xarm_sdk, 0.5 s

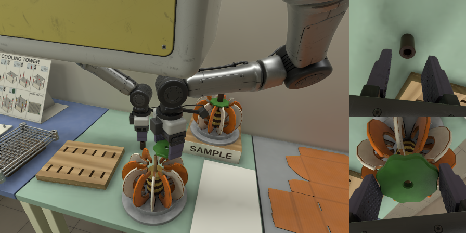R 199 -54 203, -1 0 -100, -70 -71 1, 75. L 385 101 75, 0 0 -100, -94 -33 0, 41. Base. Camera -245 -170 577, 84 19 -52, 25 -97 6
right.set_servo_cartesian([199.4, -54.4, 203.4, 179.7, 0.7, -44.5])
right.set_gripper_position(676)
left.set_servo_cartesian([384.7, 101.1, 75.1, 180.0, 0.1, -70.5])
left.set_gripper_position(372)
base.move(0.0, 0.0, 0.0)

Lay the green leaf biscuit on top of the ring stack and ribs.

right.set_servo_cartesian([180.4, -26.3, 195.3, 179.6, -0.2, -45.4])
right.set_gripper_position(620)
left.set_servo_cartesian([384.6, 100.9, 75.1, 180.0, 0.0, -70.6])
